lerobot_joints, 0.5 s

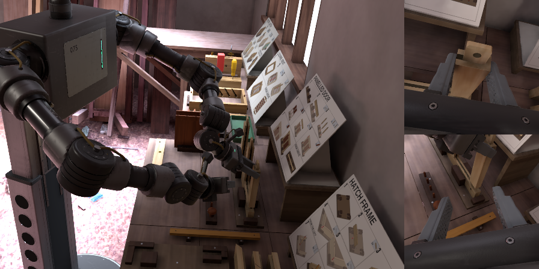R joints 74 27 -106 82 -7 15 -136, 608 -7 249, 19 87 -46, 93 -1 37, 56. L joints 64 19 -90 85 -50 -80 -32, 670 173 211, 79 30 -53, 36 -93 0, 41. Torso joints 910. Base. Camera 878 -1045 1015, -28 83 -49, 93 36 7
{"right_j1.pos": 73.9, "right_j2.pos": 27.4, "right_j3.pos": -106.2, "right_j4.pos": 81.9, "right_j5.pos": -7.2, "right_j6.pos": 15.1, "right_j7.pos": -135.6, "right_grip.pos": 51, "left_j1.pos": 64.2, "left_j2.pos": 19.2, "left_j3.pos": -89.7, "left_j4.pos": 85.1, "left_j5.pos": -50.0, "left_j6.pos": -80.2, "left_j7.pos": -31.6, "left_grip.pos": 37, "t1.pos": 910.3, "forward.pos": 0.0, "left.pos": 0.0, "turn_left.pos": 0.0}

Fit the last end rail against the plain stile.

{"right_j1.pos": 73.9, "right_j2.pos": 27.3, "right_j3.pos": -106.2, "right_j4.pos": 81.6, "right_j5.pos": -7.2, "right_j6.pos": 15.2, "right_j7.pos": -135.6, "right_grip.pos": 51, "left_j1.pos": 65.3, "left_j2.pos": 18.4, "left_j3.pos": -94.4, "left_j4.pos": 83.3, "left_j5.pos": -46.4, "left_j6.pos": -78.4, "left_j7.pos": -31.0, "left_grip.pos": 29, "t1.pos": 910.3, "forward.pos": 0.0, "left.pos": 0.0, "turn_left.pos": 0.0}
